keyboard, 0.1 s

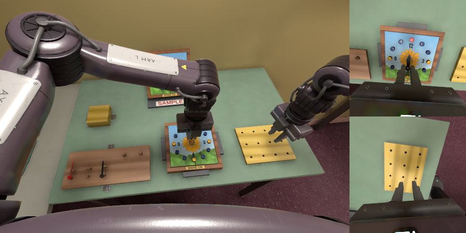R 358 546 282, 0 100 0, 31 0 -95, 23. L 60 558 286, 0 100 -1, 100 0 9, 12. Base. Head 0 56. Camera 658, 0 83 56, 100 0 0

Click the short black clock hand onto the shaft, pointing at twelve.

L> f6 w1 x12
